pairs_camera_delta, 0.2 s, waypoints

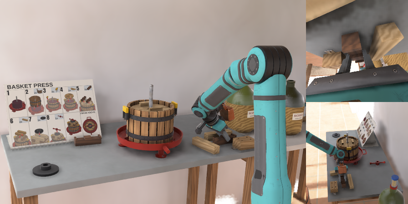R 348 171 1869, 54 67 51, -50 -23 83, 34. Base. Camera 660, 4 -97 -26

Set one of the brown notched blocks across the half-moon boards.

position x=-8 y=-34 z=-11 rotation rx=+0.4 ry=+0.2 rz=-0.4 grip=-34 | base forward=+0 left=+0 turn_left=+0.0
